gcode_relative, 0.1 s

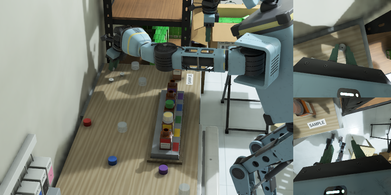R 398 -4 180, -1 0 -100, 50 -86 0, 56. L 743 292 37, 34 1 -94, -1 -100 -1, 22. Base. Camera -514 1706 1102, 50 -67 -55, -80 -59 -1

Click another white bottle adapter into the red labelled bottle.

T2 G91 G1 X-10.8 Y6.4 Z11.9 A0.0 B0.0 C0.0 S13.1
